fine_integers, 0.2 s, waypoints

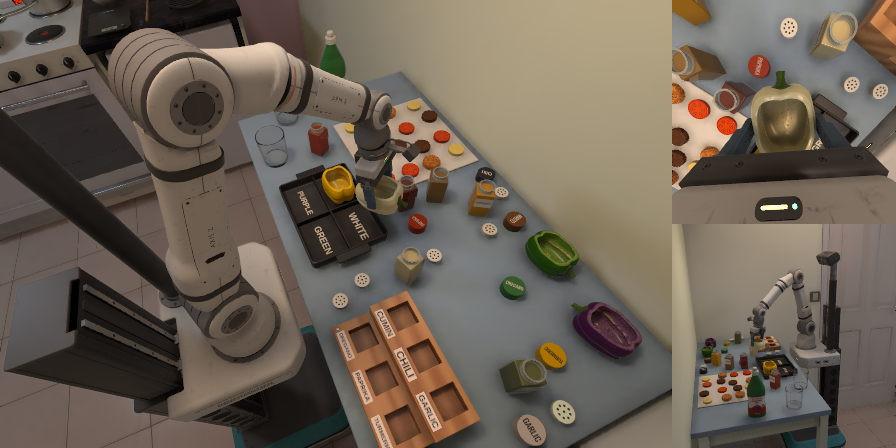R 464 141 164, 9 -11 -99, -77 -64 1, 84. Base. Camera 215 -316 787, 16 54 -83, 93 -37 -7
46443,14113,16440,27793,-13030,1959,8427,0,0,0

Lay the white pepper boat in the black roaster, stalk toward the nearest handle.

45213,14944,15233,26509,-15355,1839,8219,0,0,0
